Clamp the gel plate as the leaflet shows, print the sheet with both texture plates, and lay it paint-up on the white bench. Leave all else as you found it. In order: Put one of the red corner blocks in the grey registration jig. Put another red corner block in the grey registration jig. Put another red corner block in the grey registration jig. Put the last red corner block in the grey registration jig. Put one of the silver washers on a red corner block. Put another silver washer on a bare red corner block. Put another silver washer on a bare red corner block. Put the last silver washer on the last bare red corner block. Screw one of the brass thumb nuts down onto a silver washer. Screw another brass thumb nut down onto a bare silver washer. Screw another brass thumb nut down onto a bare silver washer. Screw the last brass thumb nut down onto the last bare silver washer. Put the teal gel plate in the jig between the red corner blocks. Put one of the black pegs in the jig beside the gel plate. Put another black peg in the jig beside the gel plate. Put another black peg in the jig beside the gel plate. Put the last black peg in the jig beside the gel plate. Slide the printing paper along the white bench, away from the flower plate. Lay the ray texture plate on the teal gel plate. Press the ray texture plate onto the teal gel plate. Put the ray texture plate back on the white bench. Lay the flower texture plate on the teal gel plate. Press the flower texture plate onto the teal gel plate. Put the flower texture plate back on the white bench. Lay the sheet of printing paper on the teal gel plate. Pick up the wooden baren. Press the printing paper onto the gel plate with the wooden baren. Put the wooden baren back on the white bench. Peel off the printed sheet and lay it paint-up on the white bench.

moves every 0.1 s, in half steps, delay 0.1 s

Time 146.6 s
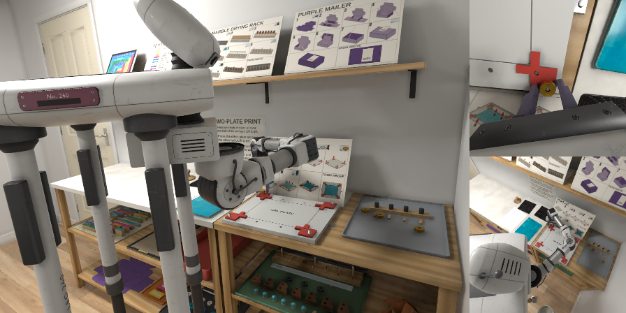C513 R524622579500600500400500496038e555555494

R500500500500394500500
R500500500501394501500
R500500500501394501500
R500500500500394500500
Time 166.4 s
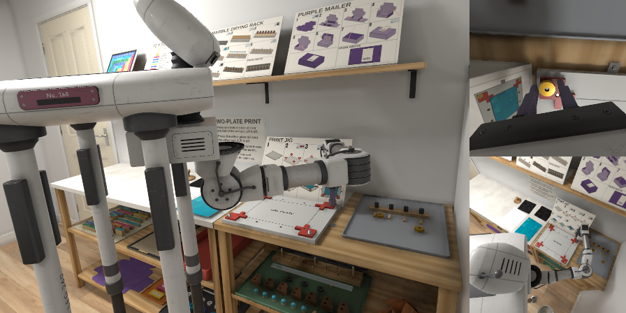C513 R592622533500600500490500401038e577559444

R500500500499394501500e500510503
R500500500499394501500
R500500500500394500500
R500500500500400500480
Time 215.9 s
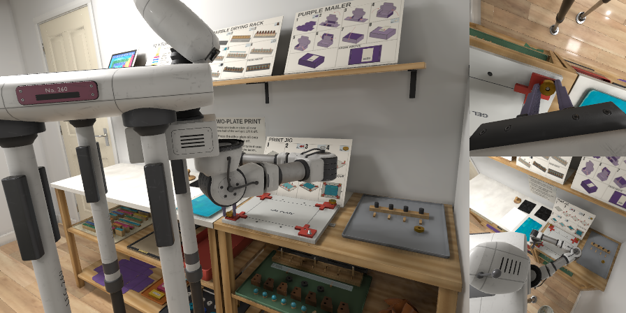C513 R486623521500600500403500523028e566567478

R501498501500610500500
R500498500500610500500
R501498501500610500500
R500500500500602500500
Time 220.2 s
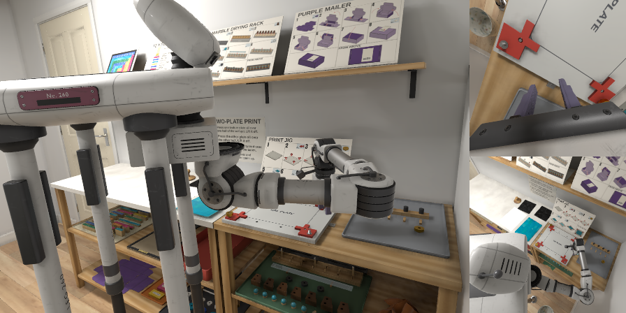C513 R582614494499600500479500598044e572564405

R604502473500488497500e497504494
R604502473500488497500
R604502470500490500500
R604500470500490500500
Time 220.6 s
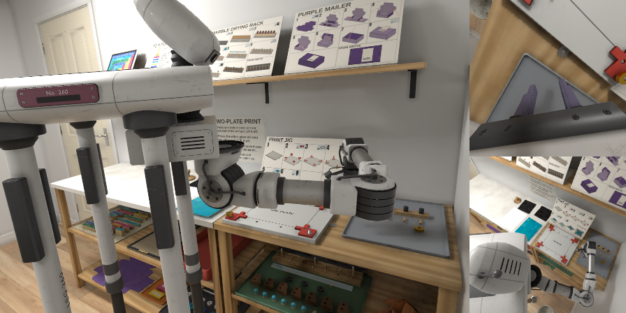C513 R601614489500600500471500596044e572564404

R602500471499490499500
R602500471500490497500
R604502473501488499500
R604502473500488500500
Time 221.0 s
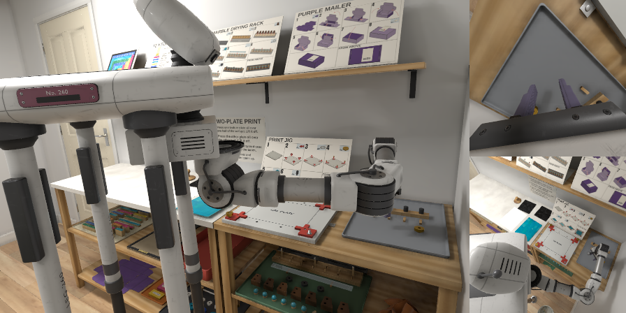C513 R624614483499600500464500593044e573562409

R601504473499490499500
R588514477500490497500
R570524483500492497500
R540518492
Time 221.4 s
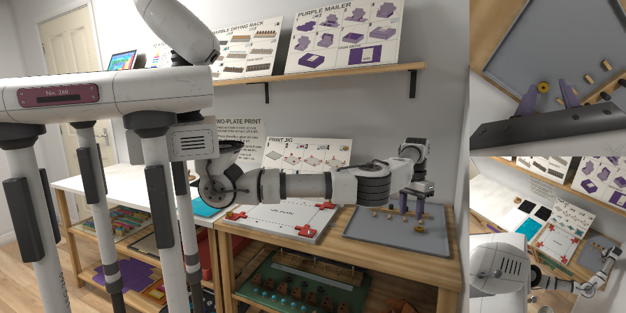C513 R645617476499600500456499590044e576562419

hold
R501500501
hold
hold
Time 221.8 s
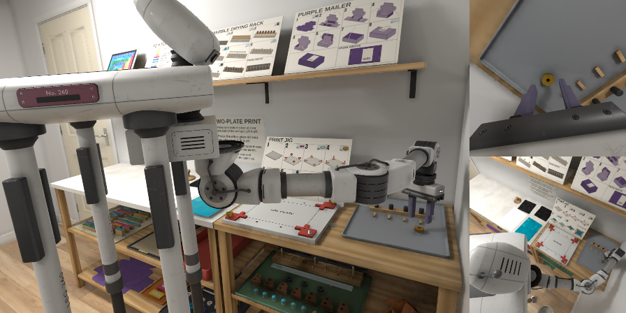C513 R647618476500600500456500590044e576562420

hold
hold
R503524503
R504546504
R501550504
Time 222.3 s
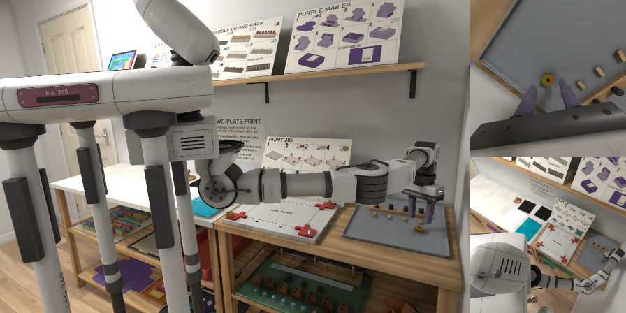C513 R647622477500600500456500590044e576565421

R500538503
R500520500
hold
hold
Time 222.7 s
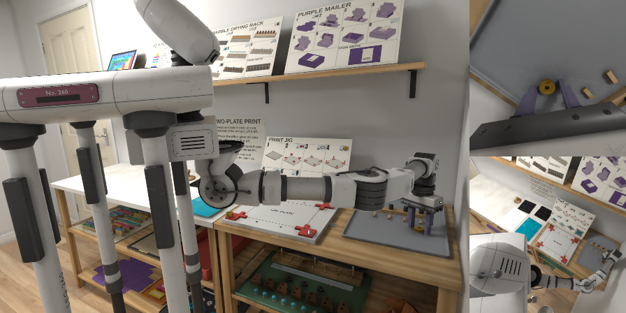C513 R648627477500600500456500590044e576567421

R499500501500500500460
R499500501500500500460
R500500500500500500460
R500500500500500500460
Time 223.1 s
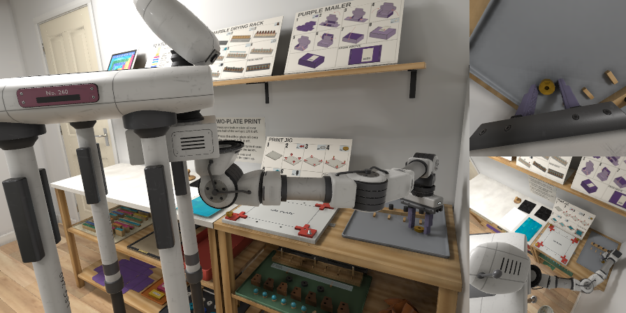C513 R647627477500600500456500590029e576567421

R500500500500500500471
hold
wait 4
R484460501500492500500
R465426501500482500500
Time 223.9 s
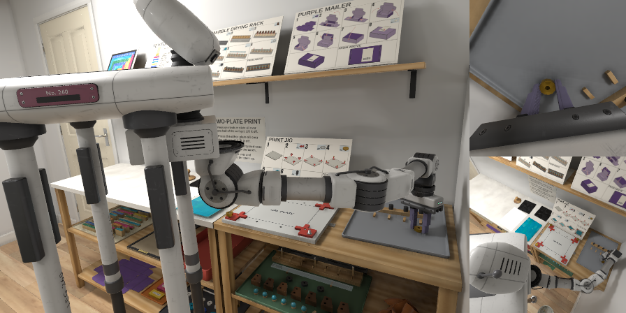C513 R645622477500600500453500588029e576566420

R434434497500456500500
R407468498501430501500
R394488499501420501500
R391494499500420503500
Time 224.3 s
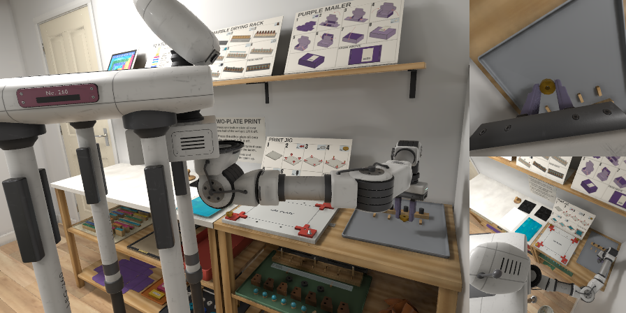C513 R626616477501600500417501555029e572562405

R390498500500422503500
R390500500500424503500
R391500499501424501500e477510453
R390498498500422500500e480508461
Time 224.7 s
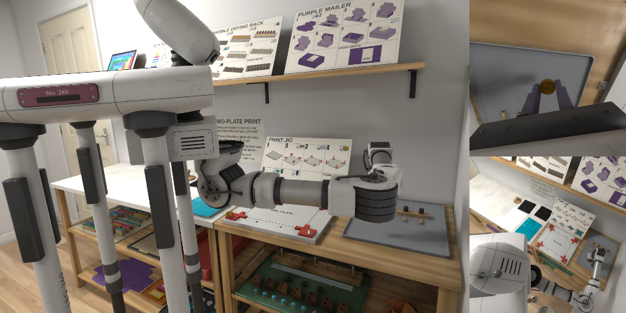C513 R602616476501600500400501502029e567562394

R388498499499422501500e481508466
R390500500499422501500
R391500499500422503500
R390502500500422503500
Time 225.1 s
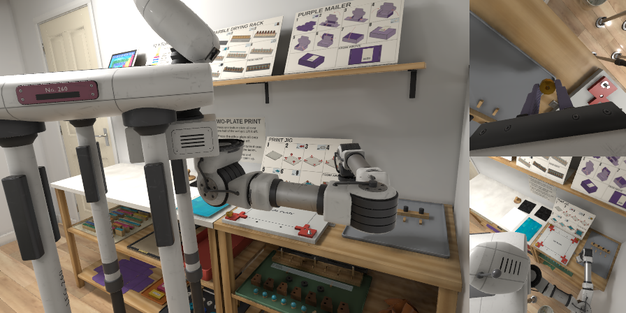C513 R582616476501600500411500454029e563563387

R391500499500422500500
R391500499500424500500
R404506498499434501500e499514499
R422514500500446503500e500518500
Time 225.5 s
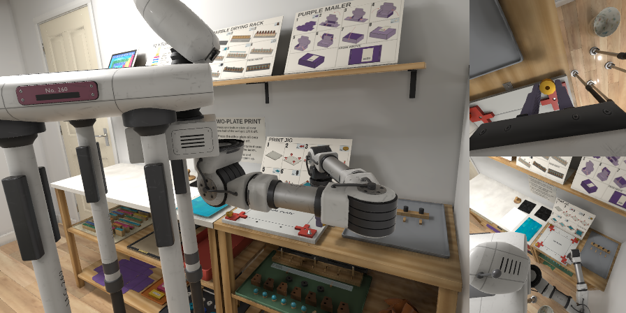C513 R559616476501600500448500415029e562564385

R456512500500468503500
R484504501
hold
hold
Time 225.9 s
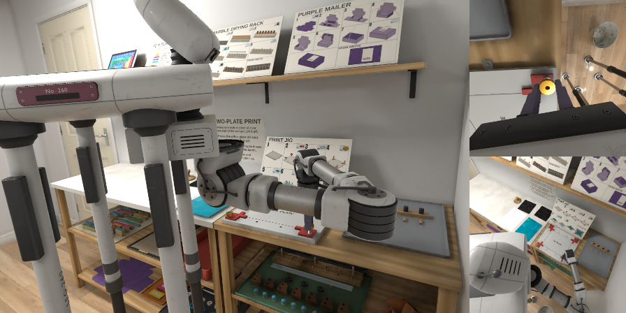C513 R554618476500600500460500408029e562565386

hold
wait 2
R500506500e500512497
R500514500
R500518500
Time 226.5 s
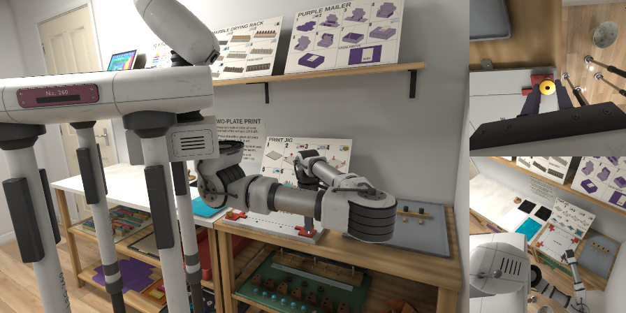C513 R554620476500600500460500408029e562567386

R501516501
R500512500
hold
hold
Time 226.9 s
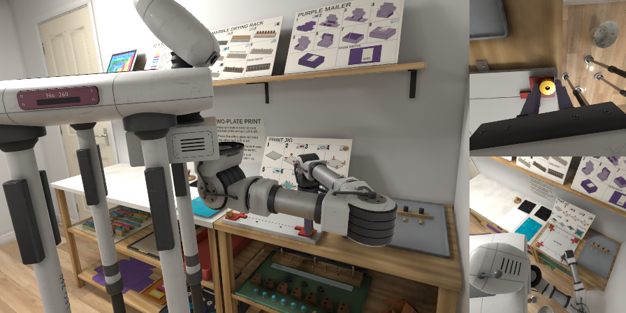C513 R554622476500600500460499408029e562568386

R501502501501542499500
R501504501501586499500
R501504501500604500500
R500504500500604500500
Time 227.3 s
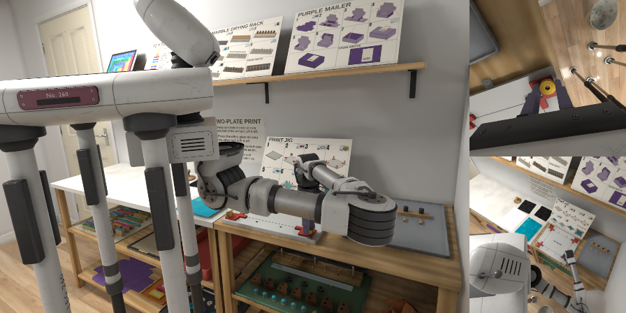C513 R554622476500600500422500438029e562568386

R501504499501606499500e497512497
R500504500500606500500
R500502500500606500500
R499504499500606500500
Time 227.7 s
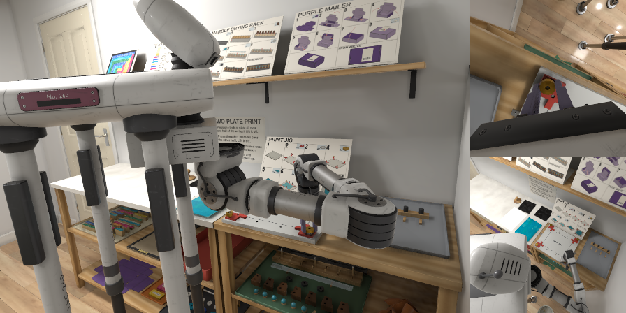C513 R554622476500600500402500520029e562569386

R499504499501606501500e496514496
R499504499501604501500
R499504499501604501500
R497504500501604501500
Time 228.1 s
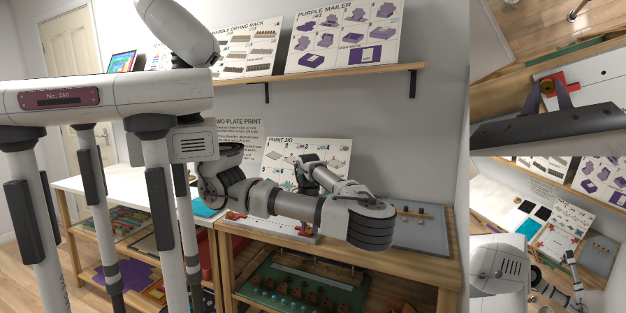C513 R554622476500600500435500576029e562571386

R497504500500606503500
R497504500500606503500e500510503
R497502500501604501500
R497502500501604501500
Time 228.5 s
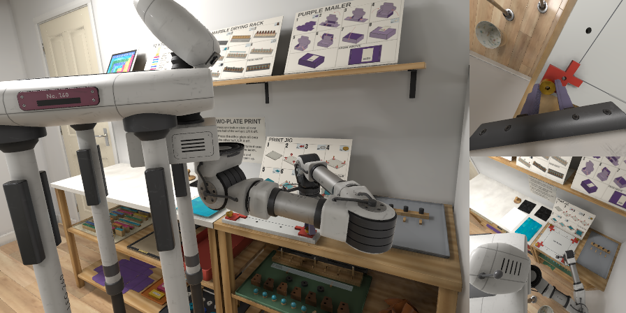C513 R554622476500600500507500600029e562572386

R497504500501604501500e497516500
R497504503501606501500
R497504503501606501500
R497504503501598501510
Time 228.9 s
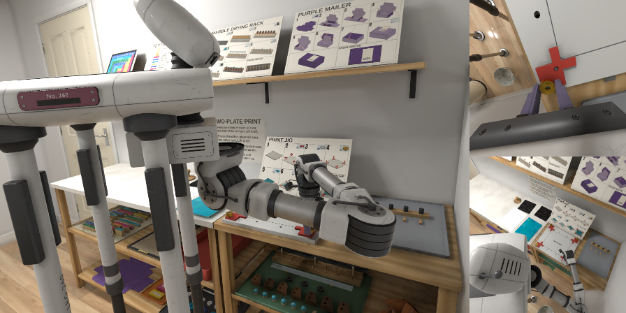C513 R554622475500600500580500560029e562574386

R499504501501562501509
hold
hold
hold
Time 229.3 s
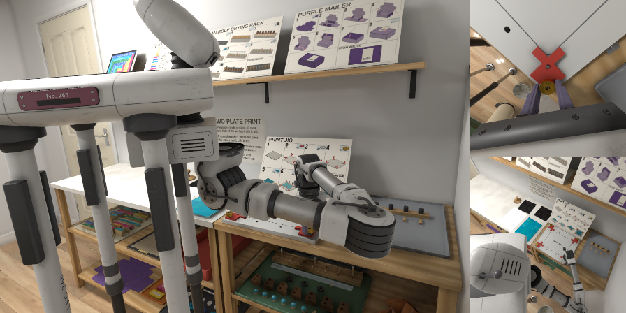C513 R554622476500600500590500544038e561574386

hold
hold
hold
R500500500500458500500
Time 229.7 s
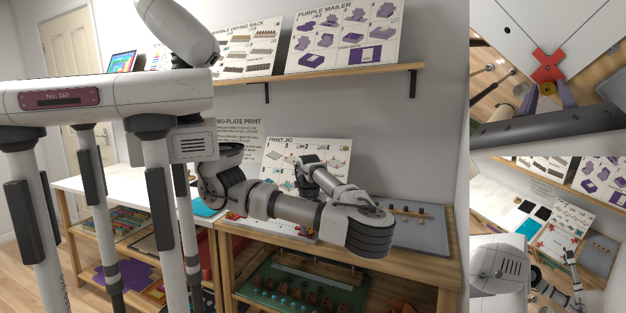C513 R554622476500600500588500547038e561575386

R500500500500414500500e500498500
R500500500499396499500
R499500501500394500500
R500500500500392500500e500494500
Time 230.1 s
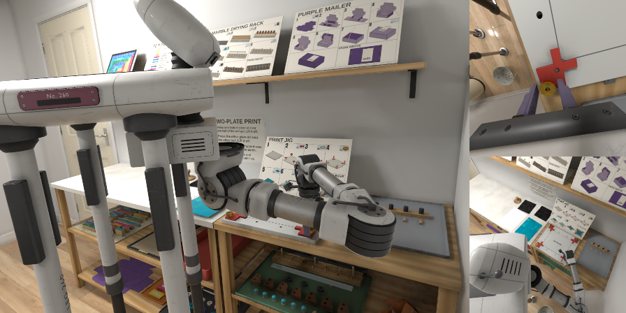C513 R554622476500600500540500591038e562573386

R500500500500394500500
R500500500500394500500
R500500500500394500500
R500500500501394499500e499496499
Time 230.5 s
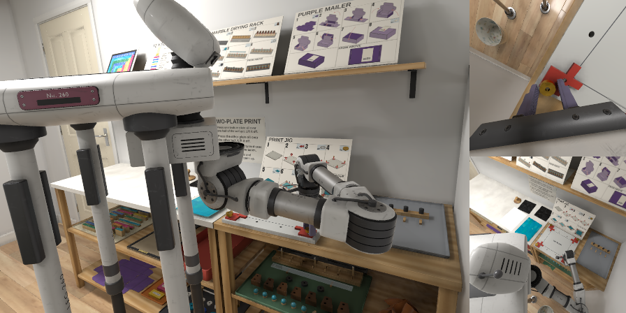C513 R554622476499600500464500593038e562571386

R500500500501394499500
R500500500500394500500
R500500500499394499500e501496501
R501500501500394500500
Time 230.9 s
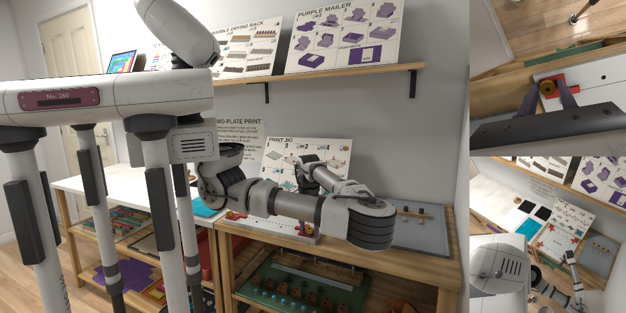C513 R554622476500600500409500540038e562570386

R500500500500394500500
R500500500500394500500e500494497
R500500500500394500500
R500500500500394500500
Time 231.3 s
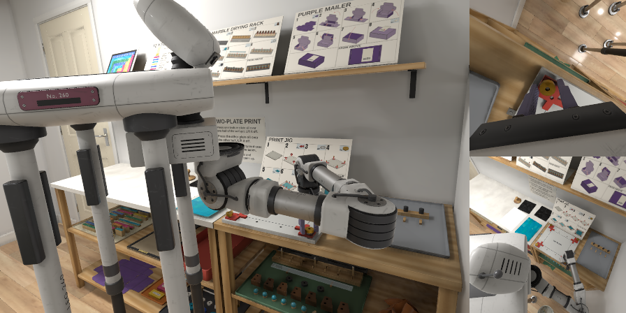C513 R554622476500600500407500464038e562569386

R500500500499394499500e501498499
R500500500500394500500
R500500500500394500500
R500500500500394500500
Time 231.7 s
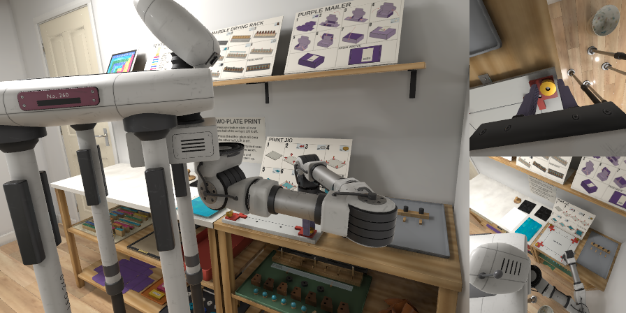C513 R554622476500600500459500409038e562568386

R500500500500394500500e500496500
R500500500500394500500
R500500500500394500500e500498500
R500500500499392499500
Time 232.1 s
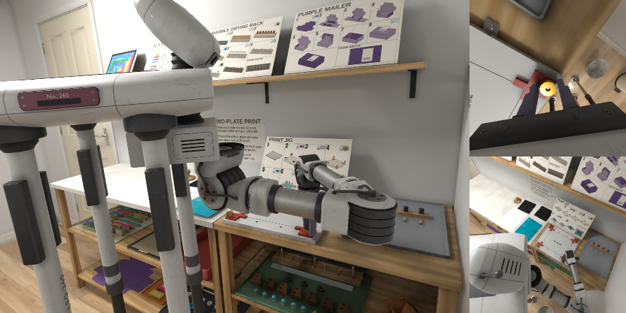C513 R554622476500600500536500407038e562567385

R500500500499394499500
R500500500500394500500e499500496
R500500500500400500480
R500500500500438500500
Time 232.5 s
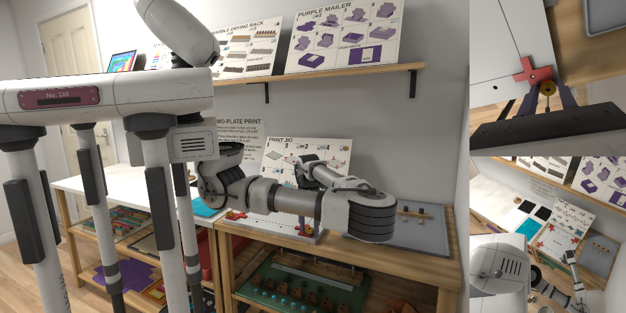C513 R554622476500600500591500458038e562566385

R500500500500478500500
R500500500500496500500
hold
R500500500
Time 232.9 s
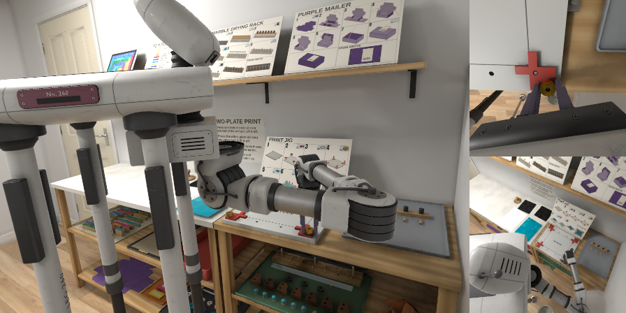C513 R554622476500600500595500468029e562565385

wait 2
R500500500500544500500
R500500500500588500500e500508497
R500500500500606500500
R500500500500606500500
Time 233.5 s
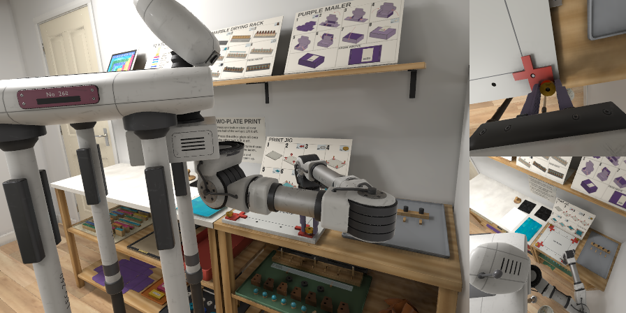C513 R554622476500600500574500433029e562566385

R500500500500606500500
R500500500500606500500e500508497
R500500500501606501500
R499500501501606501500
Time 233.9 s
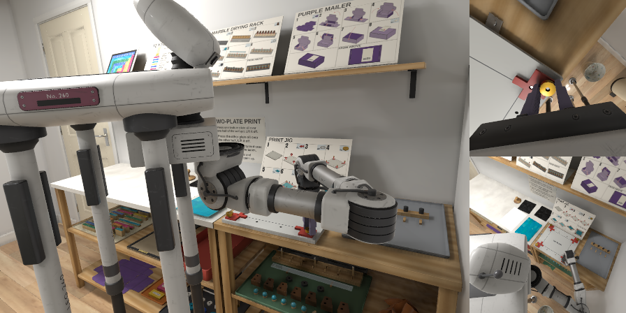C513 R554622476500600500505500400029e562567385

R499500501500606500500
R499500501500606500500e500508497
R499500501501606501500
R499500501501606501500
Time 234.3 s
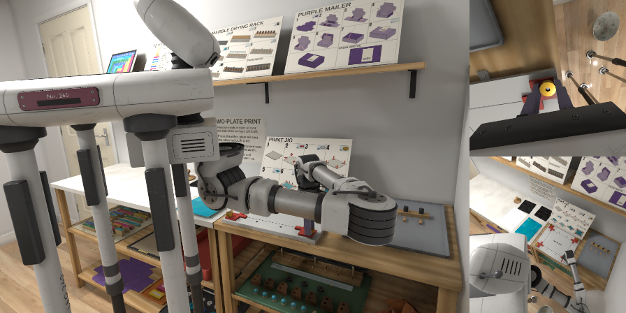C513 R554622475500600499433500426029e562568386

R499500501501606499500
R499500501500606500500e500510497
R500500503501606501500
R500500503503608500500
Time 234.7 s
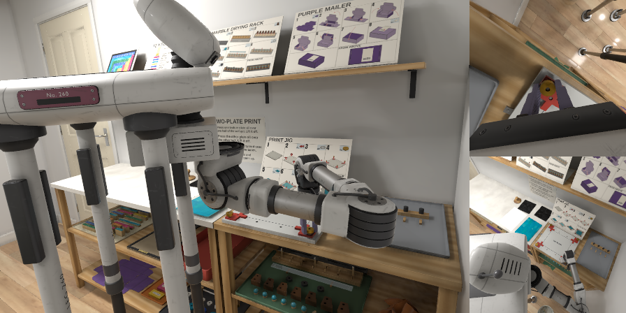C513 R554622475500600499400500495029e562570386

R500500503501608499500
R500500503500606500500e501512501
R501500501501606501500
R501500501503606500500
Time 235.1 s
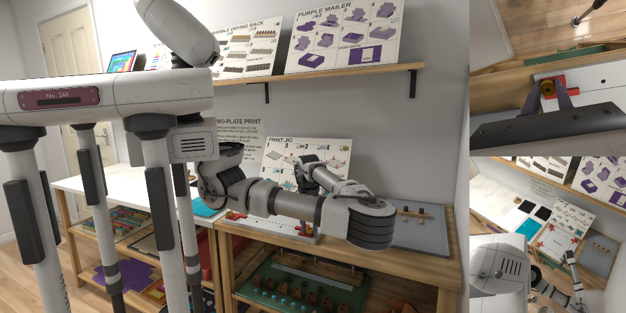C513 R554622475500600499433500574029e562571386

R501500501501606499500
R501500501500606500500
R501500501501606501500e498514504
R501500501501608501500
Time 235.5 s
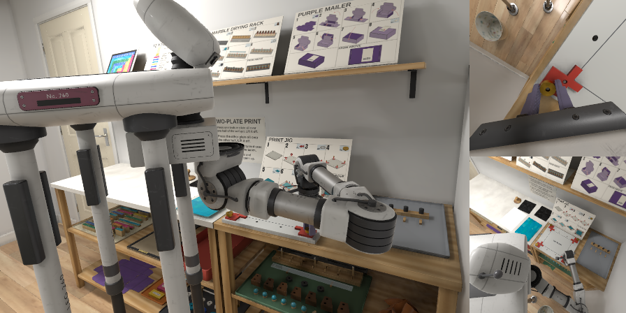C513 R554622476500600500505500600029e562573386

R501500501501608499500
R501500501501606499500
R501500501500606500500
R500500500501600501510e497516503
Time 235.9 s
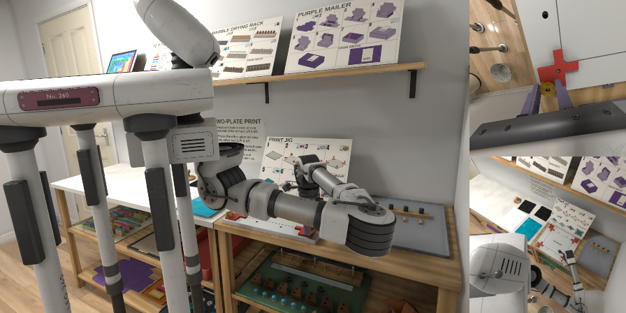C513 R554623476500600500574500567029e562574386

R500500500503564500509
hold
hold
hold
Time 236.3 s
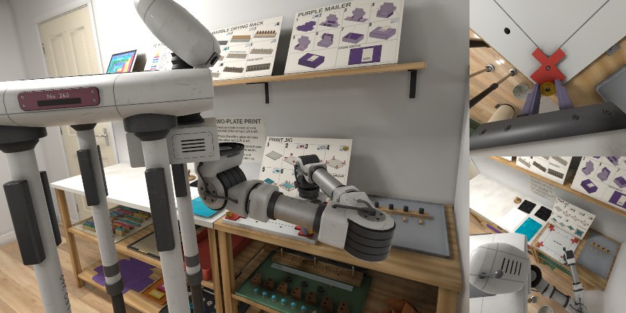C513 R554622476500600500590500544039e561576386

hold
hold
hold
R500500500499456499500
R500500500499414499500
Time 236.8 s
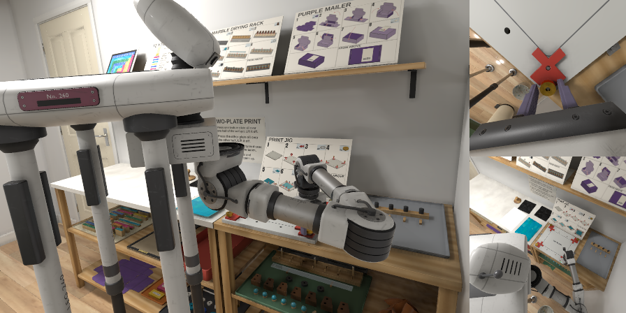C513 R554623476500600500578499562038e561575386

R500500500499396501500
R501500499499394501500e500496500
R500500500500394500500
R500500500501394499500
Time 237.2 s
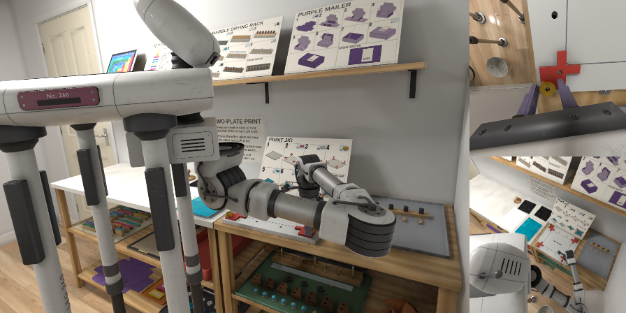C513 R554622476499600500522500598038e562573386

R500500500499394499500
R500500500499394499500e503492503
R500500500500394500500
R500500500500394500500
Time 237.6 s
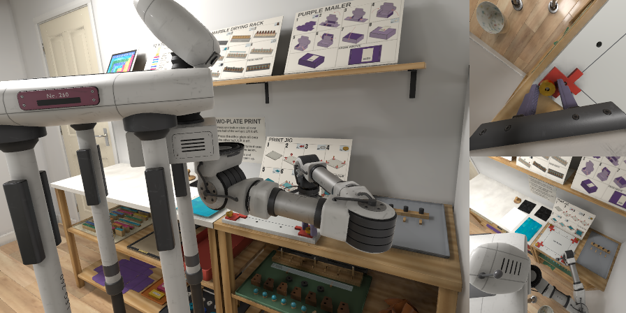C513 R554623476500600500439500579038e562571386

R500500500500394500500e500496500
R500500500500392500500
R500500500500394500500
R500500500500394500500
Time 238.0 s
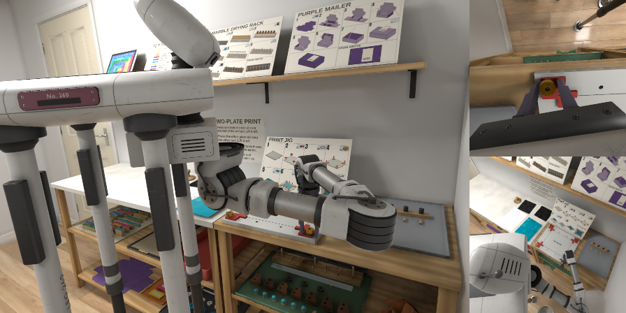C513 R554623476500600500402500522038e562570386

R500500500500394500500e500496500
R501500499500394500500
R500500500500394500500
R500500500500394500500e500498500
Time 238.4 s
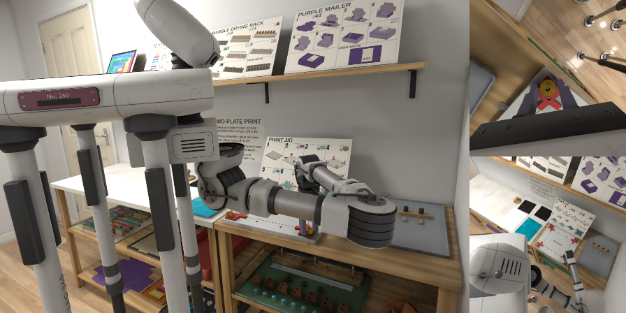C513 R554623476500600500421500438038e562568385

R500500500500394500500
R500500500500394500500
R500500500500394500500
R500500500500394500500e500496500
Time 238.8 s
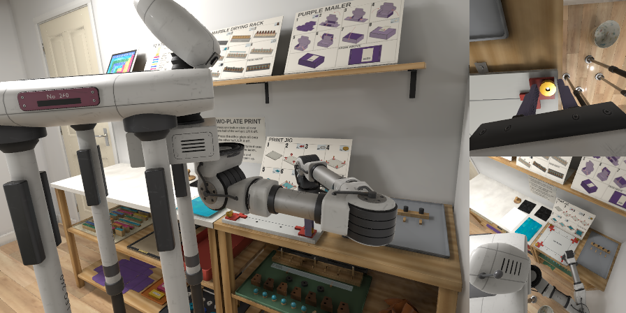C513 R554623476500600500478500402038e562567385

R500500500499394499500
R500500500499394499500e501498499
R500500500500394500500
R500500500500394500500
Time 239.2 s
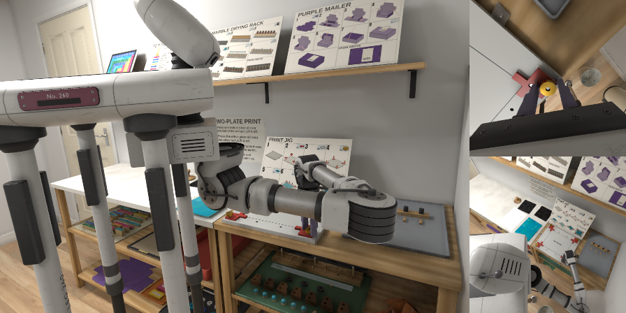C513 R554623476500600500553500416038e562566385

R500500500500394500500e500498503
R500500500500400500480
R500500500500436500500
hold
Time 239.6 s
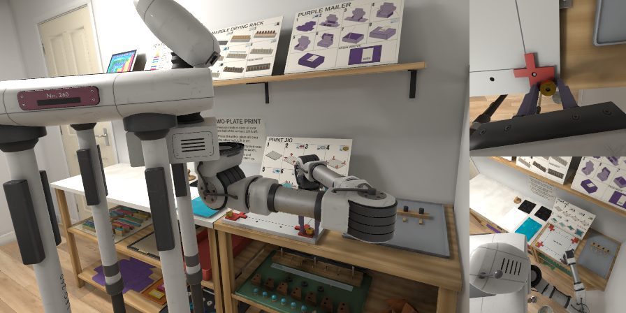C513 R554623476500600500594500466038e562565385

hold
hold
R500500500500500500500
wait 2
R500500500500544500500
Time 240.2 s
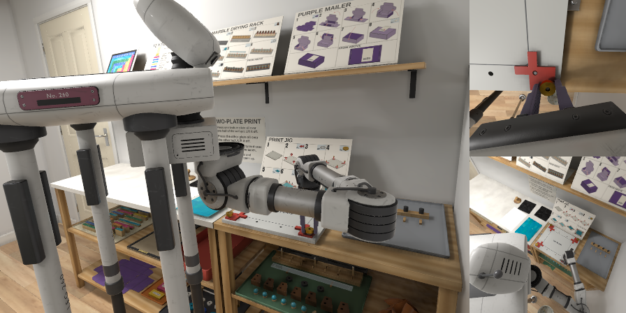C513 R554623476500600500595500468029e562565385

R500500500500588500500
R500500500500604500500e500508497
R500500500500606500500
R500500500500606500500
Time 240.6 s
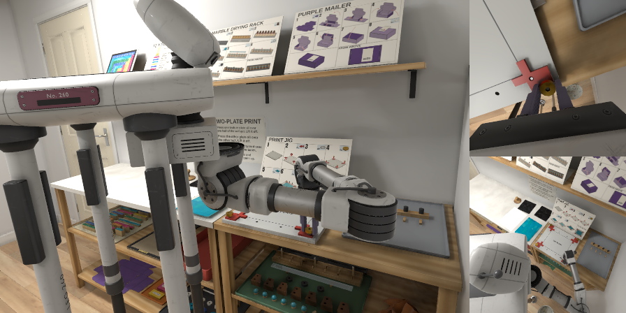C513 R554623476500600500560500420029e562566386

R500500500500606500500
R500500500501606501500e497510497
R500500500501606501500
R500500500501606499500
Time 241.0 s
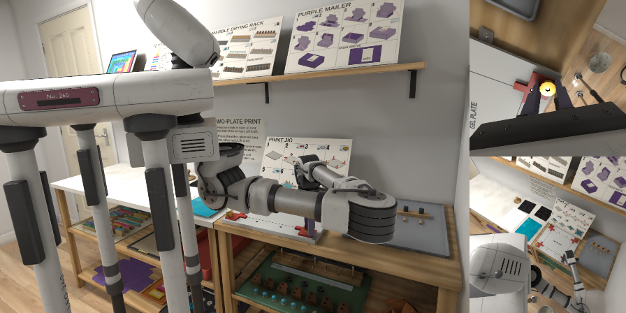C513 R554623476500600500485500401029e562567386

R499500501501608499500
R499500501500608500500e501510501
R499500501501606501500
R500500500503606500500
